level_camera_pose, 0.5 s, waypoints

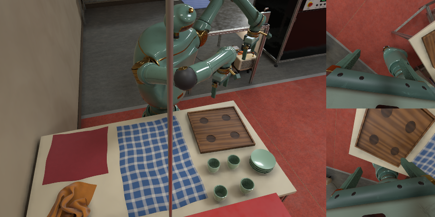R 278 776 945, 0 100 0, -64 0 -77, 110. L 503 744 1248, 0 100 0, -64 0 -77, 110. Base. Camera 1774, -2 69 72, 100 2 0
R570694486500600500436500423110 L626686562500600500436500423110 B500500500

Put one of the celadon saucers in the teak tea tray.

B547492502
